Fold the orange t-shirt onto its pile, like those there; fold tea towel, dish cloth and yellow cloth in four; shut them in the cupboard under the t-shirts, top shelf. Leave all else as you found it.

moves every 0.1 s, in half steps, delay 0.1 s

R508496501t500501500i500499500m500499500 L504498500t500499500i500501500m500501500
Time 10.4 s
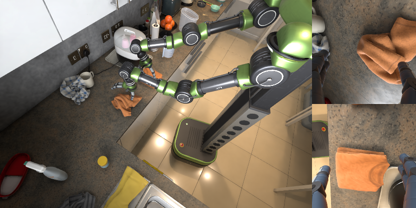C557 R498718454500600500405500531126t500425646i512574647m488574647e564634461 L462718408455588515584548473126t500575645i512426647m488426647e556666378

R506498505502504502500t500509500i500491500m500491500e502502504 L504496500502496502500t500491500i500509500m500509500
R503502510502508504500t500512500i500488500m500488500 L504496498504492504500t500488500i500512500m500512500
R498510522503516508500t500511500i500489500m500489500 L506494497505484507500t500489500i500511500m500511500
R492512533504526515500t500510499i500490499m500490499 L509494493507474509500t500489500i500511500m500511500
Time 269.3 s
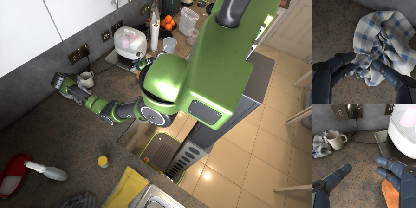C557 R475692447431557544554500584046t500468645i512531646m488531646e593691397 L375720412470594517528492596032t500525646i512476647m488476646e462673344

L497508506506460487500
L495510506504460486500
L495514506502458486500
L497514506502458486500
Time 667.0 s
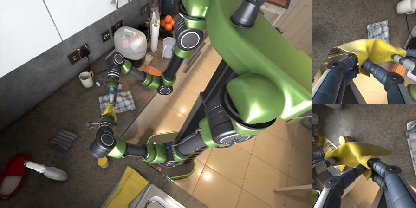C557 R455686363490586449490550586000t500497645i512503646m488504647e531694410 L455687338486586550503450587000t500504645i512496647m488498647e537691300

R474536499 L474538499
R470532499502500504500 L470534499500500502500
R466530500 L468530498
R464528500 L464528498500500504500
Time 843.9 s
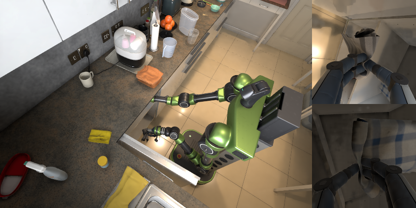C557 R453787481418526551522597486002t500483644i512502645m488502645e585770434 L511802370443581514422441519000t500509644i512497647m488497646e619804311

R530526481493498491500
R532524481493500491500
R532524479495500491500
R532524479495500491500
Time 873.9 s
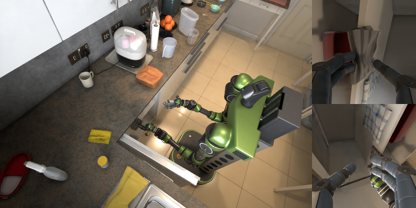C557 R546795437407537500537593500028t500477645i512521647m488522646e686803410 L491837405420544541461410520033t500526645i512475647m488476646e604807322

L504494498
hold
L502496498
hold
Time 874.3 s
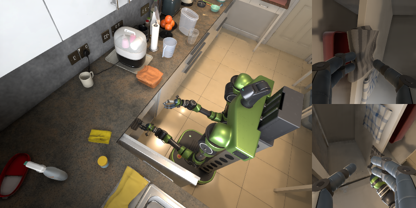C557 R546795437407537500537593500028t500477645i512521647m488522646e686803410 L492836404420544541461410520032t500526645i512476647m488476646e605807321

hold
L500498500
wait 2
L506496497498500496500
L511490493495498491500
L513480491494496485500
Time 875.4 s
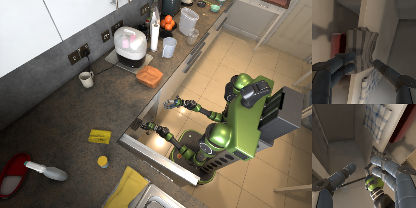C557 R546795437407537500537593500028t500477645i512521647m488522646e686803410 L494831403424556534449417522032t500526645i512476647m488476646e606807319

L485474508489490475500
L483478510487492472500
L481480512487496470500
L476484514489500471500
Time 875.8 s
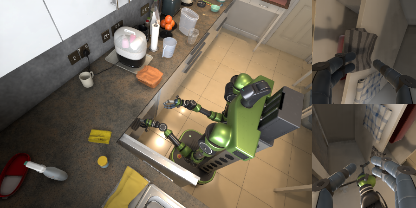C557 R546795437407537500537593500028t500477645i512521647m488522646e686803410 L491827404432569525435428524032t500526645i512476647m488476646e601807324

L472486515489502471500
L468490519491500471500
L463494522493498473500
L459498524493498475500
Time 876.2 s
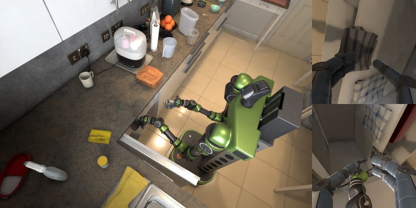C557 R546795437407537500537593500028t500477645i512521647m488522646e686803410 L486825407446582521423442528032t500526645i512476647m488476646e593807332

L459500524492498477500
L459504524492496479500
L459508522492494481500
L466508518494496483500
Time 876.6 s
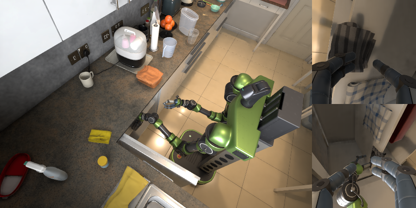C557 R546795437407537500537593500028t500477645i512521647m488522646e686803410 L479826412458589516416455529032t500526645i512476647m488476646e582804341

L472506515495496487500
L485504510497498494500
hold
hold
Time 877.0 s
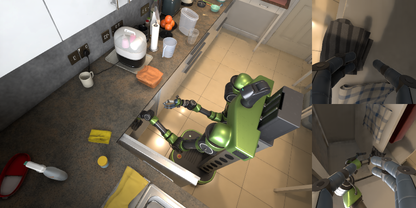C557 R546795437407537500537593500028t500477645i512521647m488522646e686803410 L474828414464592512412462528032t500526645i512476647m488476646e574801348

L500498498500500500500
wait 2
L502504500
L502514498
L504522498
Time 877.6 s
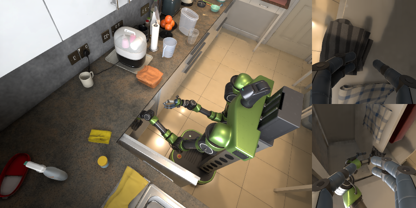C557 R546795437407537500537593500028t500477645i512521647m488522646e686803410 L474828414464593512412462528032t500526645i512476647m488476646e574801348

L504526496
L504518496
L504510498
hold
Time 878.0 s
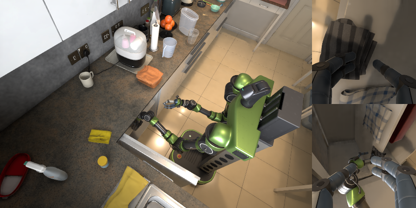C557 R546795437407537500537593500028t500477645i512521647m488522646e686803410 L475832414464593512412462528032t500526645i512476647m488476646e575801347

hold
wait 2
L500500498
L500504498
L500506500
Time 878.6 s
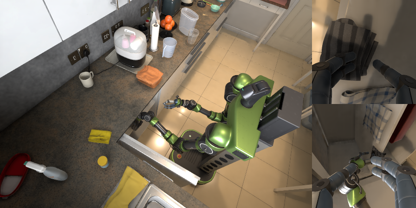C557 R546795437407537500537593500028t500477645i512521647m488522646e686803410 L475833414464593512412462528032t500526645i512476647m488476646e575802347

L500506500
L500504500
L500504500
L502504498
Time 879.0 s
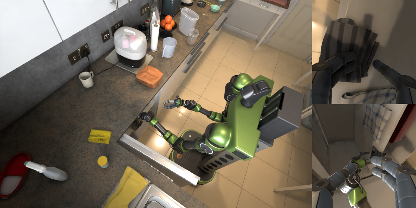C557 R546795437407537500537593500028t500477645i512521647m488522646e686803410 L475834414464593512412462528032t500526645i512476647m488476646e575802347

L502506498
L502506498
L500506500
L500504500
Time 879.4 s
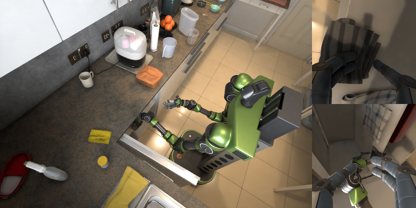C557 R546795437407537500537593500028t500477645i512521647m488522646e686803410 L475835414464593512412462528032t500526645i512476647m488476646e575802347

L500504500
L502506500
L502508500i500499500m500500501
L500498500
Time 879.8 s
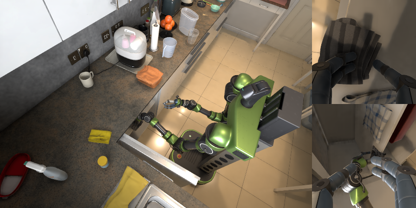C557 R546795437407537500537593500028t500477645i512521647m488522646e686803410 L475836414464592512412462528031t500526645i512477646m488477646e575802347

hold
Li500497500m500498501
Li500498500
hold
hold
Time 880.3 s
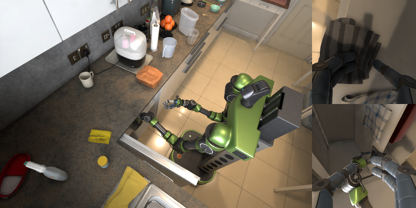C557 R546795437407537500537593500028t500477645i512521647m488522646e686803410 L475836414464593512412462528032t500526645i512476646m488477647e575802347

hold
L500500500i500498501m500498500
L498500502
L494500503
L489500505
L487500507
L483500508i500499500
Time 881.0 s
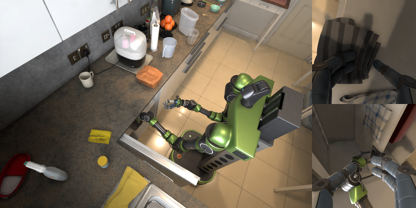C557 R546795437407537500537593500028t500477645i512521647m488522646e686803410 L473836415464593512412462528033t500526645i512475647m488475647e574801347

L481500512
L478498514
L478498514
L476498514i500500501
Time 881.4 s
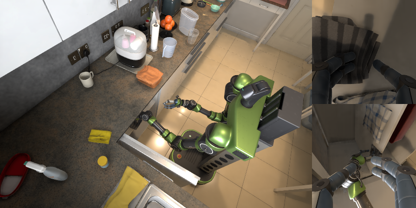C557 R546795437407537500537593500028t500477645i512521647m488522646e686803410 L470836417464593512412462528033t500526645i512475646m488475646e571800350

L476498514m500500501
L476498514
L476500515
L476500515
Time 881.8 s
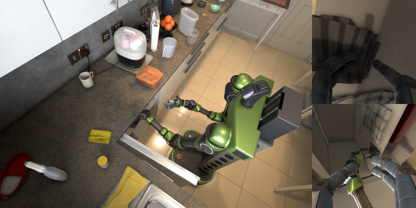C557 R546795437407537500537593500028t500477645i512521647m488522646e686803410 L466836419464593512412462528033t500526645i512476647m488476647e568798352

L476498515
L476498514i500501500m500500499
L476498514
L478500514
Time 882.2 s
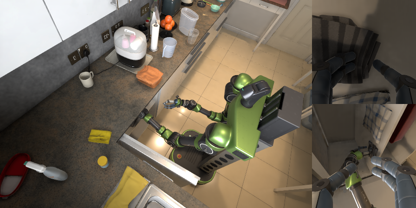C557 R546795437407537500537593500028t500477645i512521647m488522646e686803410 L461836422464593512412462528032t500526645i512476647m488476647e564795355

L481498512i500500499
L483498510
L487498509
L489498507i500499500
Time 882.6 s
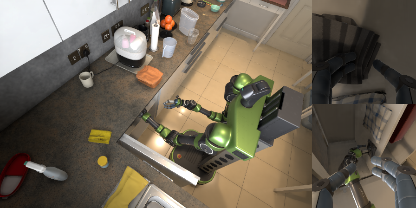C557 R546795437407537500537593500028t500477645i512521647m488522646e686803410 L457836424464593512412462528032t500526645i512477646m488476646e560792358

hold
L498498502
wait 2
L500492500
L500484498
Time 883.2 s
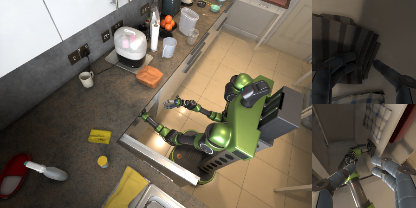C557 R546795437407537500537593500028t500477645i512521647m488522646e686803410 L456836425464593512412462528032t500526645i512476646m488476646e559791359

L498474496
L497468492
L496468485500498500500
L494472479500496498500
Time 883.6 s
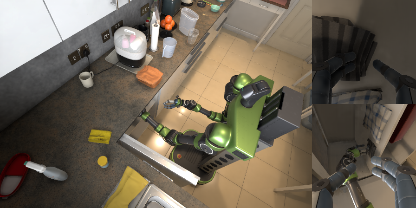C557 R546795437407537500537593500028t500477645i512521647m488522646e686803410 L456832424464593512412462528032t500526645i512476646m488476646e559791359

L491482471500494498500
L490490465500494498500
L488494460498494498500
L490496461498494498500
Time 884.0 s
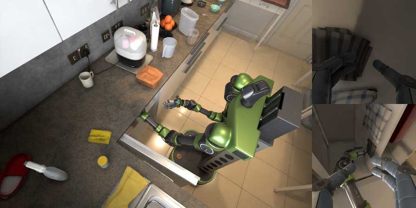C557 R546795437407537500537593500028t500477645i512521647m488522646e686803410 L454829420464593511411463526032t500526645i512476646m488476646e558792357

L488496460498492498500
L488498458500492500500
L488496458500492500500
L488498458500492498500
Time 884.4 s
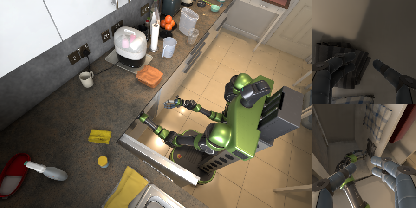C557 R546795437407537500537593500028t500477645i512521647m488522646e686803410 L452828413465593509409464522032t500526645i512476646m488476646e558792355

L488496458498492498500
L488496460498494498500
L490496467498494498500
L493496475
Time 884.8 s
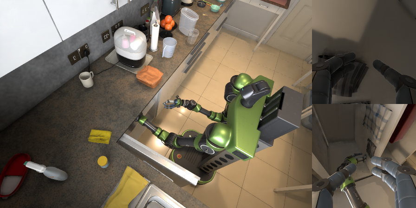C557 R546795437407537500537593500028t500477645i512521647m488522646e686803410 L450828406466594507408465518032t500526645i512476646m488476646e558793353

hold
L501498494
hold
hold
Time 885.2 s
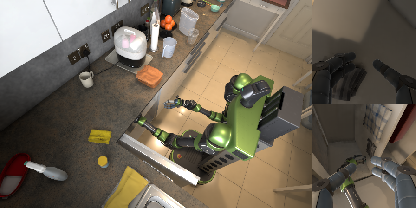C557 R546795437407537500537593500028t500477645i512521647m488522646e686803410 L449828402467594506407466516032t500526645i512476646m488476646e557793352

hold
L502500498500498498500
L505504494500498496500
L509508491499498494500
L513510489499498490500
L515512488497498488500
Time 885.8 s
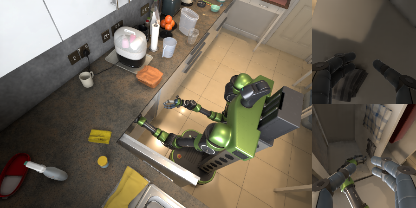C557 R546795437407537500537593500028t500477645i512521647m488522646e686803410 L450829402468595505407468516032t500526645i512476646m488476646e557793352

L515512488497498488500
L513510489499498490500
L509506491499498492500
hold
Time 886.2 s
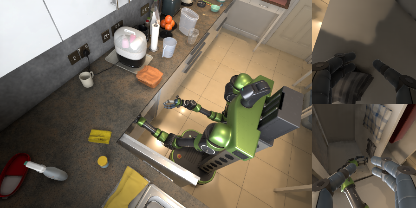C557 R546795437407537500537593500028t500477645i512521647m488522646e686803410 L452831400475597504404475515032t500526645i512476646m488476646e557793351

hold
hold
L500498502
L499500506
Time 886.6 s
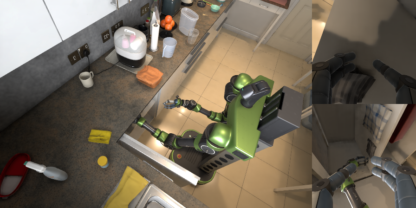C557 R546795437407537500537593500028t500477645i512521647m488522646e686803410 L453832399477597503404477514032t500526645i512476646m488476646e556793351

L495500511498500500500
L492500515496500500500
L490500517494500499500
L490500517494502499500
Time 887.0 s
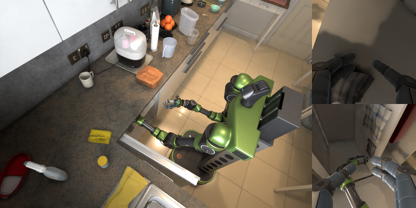C557 R546795437407537500537593500028t500477645i512521647m488522646e686803410 L452832401478597502404478515032t500526645i512476646m488476646e555792353

L490500517
L492502517496500498500
L494506513
L497510508498500500500
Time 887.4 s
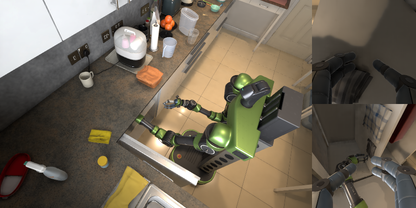C557 R546795437407537500537593500028t500477645i512521647m488522646e686803410 L450833404479598499404479516032t500526645i512476646m488476646e552789356

L500512502
L500508500
L502506500500500500500
hold
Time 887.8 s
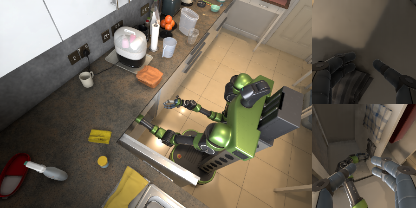C557 R546795437407537500537593500028t500477645i512521647m488522646e686803410 L450835405479598499404479516032t500526645i512476646m488476646e551788356

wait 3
L500500498
L500502498
hold
L502504500
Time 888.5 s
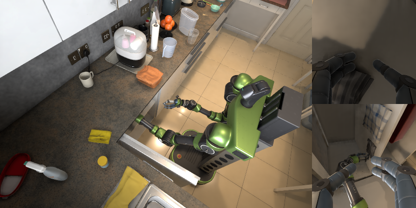C557 R546795437407537500537593500028t500477645i512521647m488522646e686803410 L450835405479598499403479516032t500526645i512476646m488476646e551788356

L502504500
L502504500
L500504500
hold
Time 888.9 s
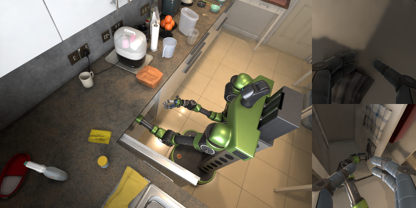C557 R546795437407537500537593500028t500477645i512521647m488522646e686803410 L450836405479598499403479516032t500526645i512476646m488476646e551788357

L500504498
L502504498
L502504498
L502504500
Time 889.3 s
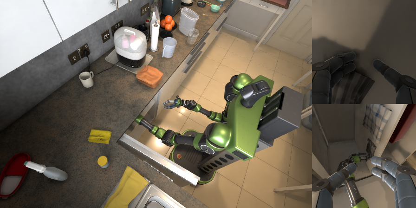C557 R546795437407537500537593500028t500477645i512521647m488522646e686803410 L450837405479598499403479516032t500526645i512476646m488477646e551788356

L500504500m500499501
L500498500
Lm500498502
hold
hold
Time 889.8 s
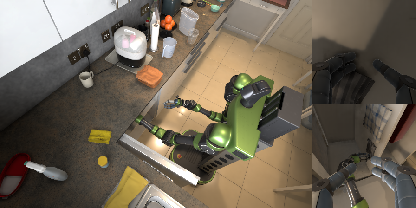C557 R546795437407537500537593500028t500477645i512521647m488522646e686803410 L450837405479598499403479516032t500526645i512476646m488477646e551788357

L502500498m500497501
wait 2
L498500498
L496500498
L492500497m500496501
L490500499
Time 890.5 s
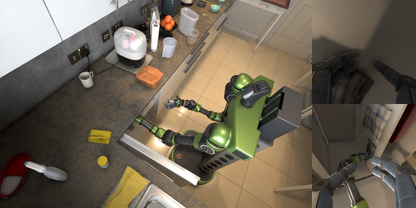C557 R546795437407537500537593500028t500477645i512521647m488522646e686803410 L449837405479598499403479516032t500526645i512476646m488477647e551788357

L486500500
L484500502
L481500504
L479500506m500499500
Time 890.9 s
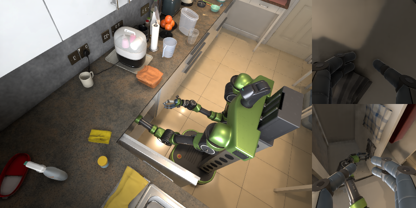C557 R546795437407537500537593500028t500477645i512521647m488522646e686803410 L447837405479598499403480516033t500526645i512476646m488475647e549786357

L479500508
L481500510
L483498512
L483498512m500500501
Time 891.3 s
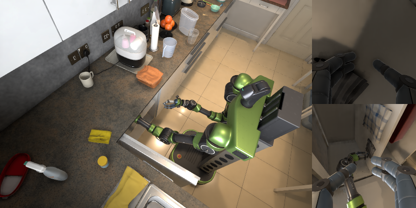C557 R546795437407537500537593500028t500477645i512521647m488522646e686803410 L443837406479598499403480516033t500526645i512476646m488475647e546783359

L482498514
L484500514m500501500
L486500515
L489500513
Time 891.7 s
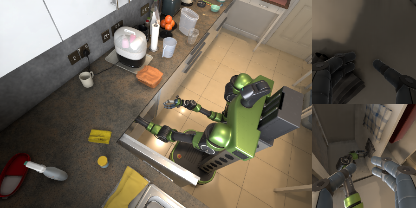C557 R546795437407537500537593500028t500477645i512521647m488522646e686803410 L440837409479598499403480516033t500526645i512476646m488475647e542779361

L491498511
L495498508
L495498506
L498498504
